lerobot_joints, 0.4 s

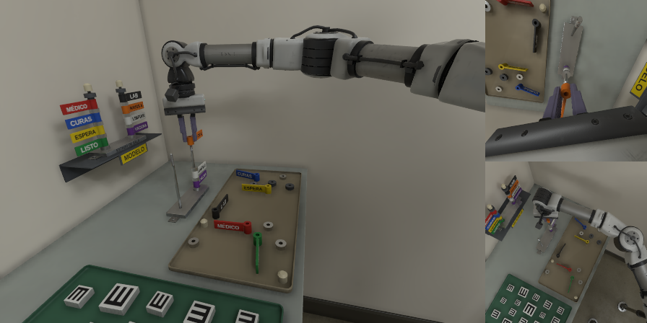R joints 13 99 -93 55 -81 92 -107, 885 171 189, 0 -1 -100, 52 85 0, 18. Torso joints 657. Camera 256 467 381, 73 -57 -38, -63 -78 -5
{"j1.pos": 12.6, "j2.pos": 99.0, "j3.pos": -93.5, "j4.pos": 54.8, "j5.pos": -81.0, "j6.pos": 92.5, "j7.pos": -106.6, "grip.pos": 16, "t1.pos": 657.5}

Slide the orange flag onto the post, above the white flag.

{"j1.pos": 12.8, "j2.pos": 98.2, "j3.pos": -93.8, "j4.pos": 55.2, "j5.pos": -81.3, "j6.pos": 91.6, "j7.pos": -106.4, "grip.pos": 0, "t1.pos": 657.5}
